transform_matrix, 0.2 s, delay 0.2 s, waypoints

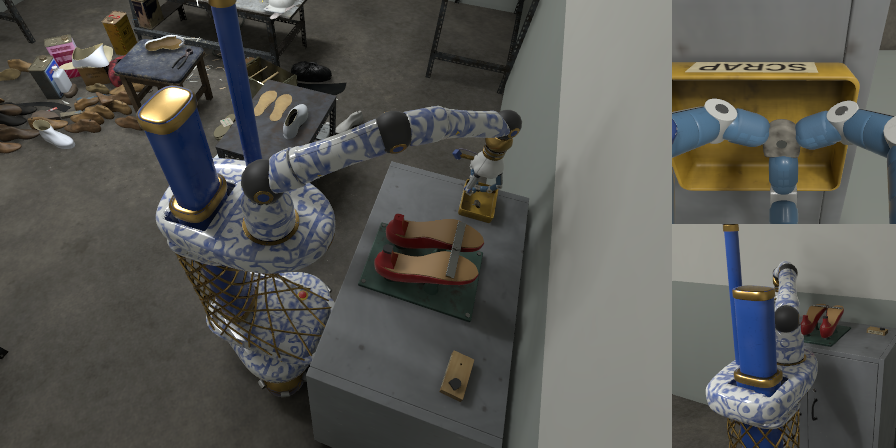R 590 334 42, -1 0 -100, 50 87 -1, 16, tips 0 -18 131, 13 8 131, -13 7 132. Base. Camera 452 -600 986, -19 56 -81, 94 34 2
matrix: -0.866 0.501 -0.012 0.590 0.501 0.866 -0.002 0.334 0.009 -0.008 -1.000 0.042; gripper: 0.016; thumb: 0.000 -0.018 0.131; index: 0.013 0.008 0.131; middle: -0.013 0.007 0.132
base: 0.000 0.000 0.000

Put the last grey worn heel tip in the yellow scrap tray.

matrix: -0.862 0.506 -0.012 0.591 0.506 0.862 0.003 0.335 0.012 -0.004 -1.000 0.028; thumb: 0.000 -0.019 0.132; middle: -0.014 0.007 0.132
base: 0.000 0.000 -0.001
